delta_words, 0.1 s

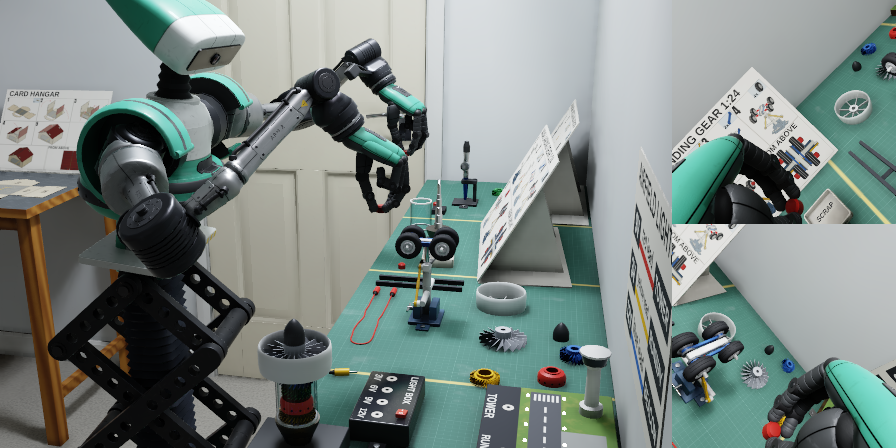R 68 354 1276, -1 100 1, 100 1 8, 7, tips 15 34 125, 24 59 126, 7 53 124, -10 42 59, -22 41 54. L 145 349 1707, 1 100 -1, -91 1 42, 8, tips 14 -34 125, 24 -59 126, 6 -56 125, -10 -42 57, -21 -41 52. Base. Camera 617, -1 29 96, 100 2 0

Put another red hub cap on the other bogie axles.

R away 2 tipaway 0 close 7t501506498i499494498m500500500r500500500l500500500 L away 2 tipaway 0 close 8t502492498i498507498m500501500r500500500l501500500 B492481463
